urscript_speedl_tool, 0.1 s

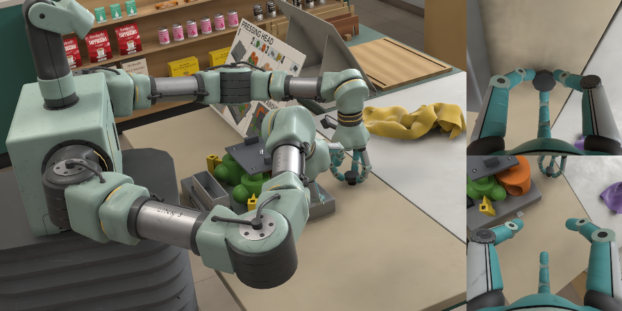R 87 740 1235, 23 77 59, 83 16 -53, 77, tips 0 -46 147, 41 24 147, -40 23 147. L 194 923 1532, -1 100 1, 41 0 91, 34, tips 0 25 146, 22 -12 146, -22 -13 146. Base. Camera 950, -6 48 88, 99 12 0

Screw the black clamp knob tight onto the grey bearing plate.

speedl(in_tool([0.000, 0.000, 0.000, 0.00, 0.00, 0.00]), a=5) # right
rq_move(116) # right
set_thumb([0.000, 0.000, 0.000]) # right
set_index([0.000, 0.000, 0.000]) # right
set_middle([0.000, 0.000, 0.000]) # right
speedl(in_tool([-0.002, 0.003, -0.030, 0.00, 0.00, 0.00]), a=5) # left
rq_move(220) # left
set_thumb([0.000, 0.000, 0.000]) # left
set_index([0.000, 0.000, 0.000]) # left
set_middle([0.000, 0.000, 0.000]) # left
set_base([0.000, 0.000, 0.00])
